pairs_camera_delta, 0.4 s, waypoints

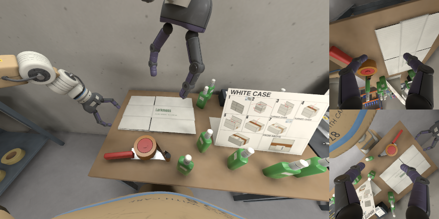R 5 -68 245, -23 77 60, -63 -58 51, 86, tips 0 -55 146, 0 48 147. L -261 31 557, 40 53 74, 21 -84 49, 86, tips 0 55 146, 0 -48 147. Base. Head 4 48. Camera 564, 0 -67 -75

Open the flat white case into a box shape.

R: position x=+19 y=+3 z=+35 rotation rx=-14.2 ry=+19.7 rz=+26.4 grip=-29 thumb thumb_x=+0 thumb_y=+13 thumb_z=+0 index index_x=+0 index_y=-18 index_z=+0 | L: position x=-4 y=-6 z=+11 rotation rx=+0.1 ry=-0.1 rz=+0.0 grip=-29 thumb thumb_x=+0 thumb_y=-13 thumb_z=+0 index index_x=+0 index_y=+19 index_z=+0 | base forward=+0 left=+1 turn_left=+0.0
